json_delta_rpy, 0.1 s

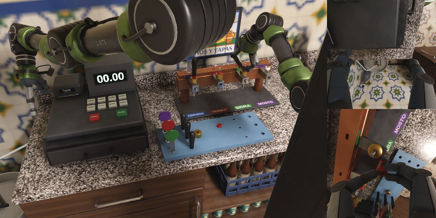R 651 -215 1119, 5 1 -100, -86 -50 -5, 12, tips 0 -15 129, 12 15 131, -12 14 131. L 580 627 1149, 0 0 -100, -99 12 0, 126, tips 0 75 145, 12 -74 147, -12 -74 147. Base. Camera -289 327 1687, 79 -15 -60, -21 -98 -4

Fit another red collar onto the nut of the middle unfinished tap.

{"right": {"position": {"x": 4.5, "y": -3.1, "z": 1.5}, "grip": 0.07}}
